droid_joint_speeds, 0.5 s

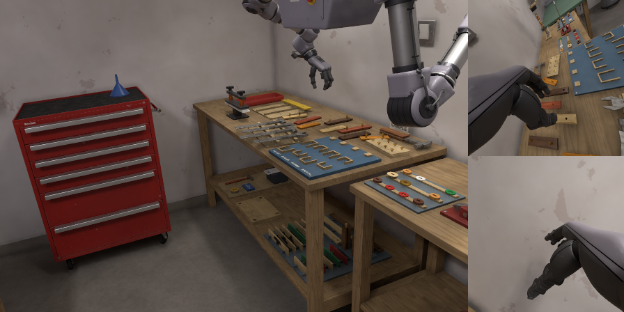R joints -5 12 136 18 -59 3, 493 -250 409, 53 18 -83, 82 13 56, 96, tips 15 -12 123, 26 105 124, 5 106 125, -16 106 122, -40 102 103. L joints -31 82 96 123 -49 -88, 317 506 225, 1 0 -100, -38 93 -1, 42, tips 15 -18 124, 23 -75 126, 5 -75 125, -11 -40 66, -27 -38 59. Torso joints 732. Base. Camera -696 -987 606, 33 87 -36, 92 -38 -8

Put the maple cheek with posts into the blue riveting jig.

[0.00, 0.00, 0.00, 0.00, 0.00, 0.00, 0.00, 0.000, 0.000, 0.000, 0.000, 0.000, 0.000, 0.000, 0.000, 0.000, 0.000, 0.000, 0.000, 0.000, 0.000, 0.000, 0.04, -0.04, -0.03, -0.04, -0.16, -0.13, 0.56, 0.000, 0.000, 0.000, 0.000, 0.000, 0.000, 0.000, 0.000, 0.000, 0.000, 0.000, 0.000, 0.000, 0.000, 0.000, 0.000, 0.000, 0.000, 0.000]
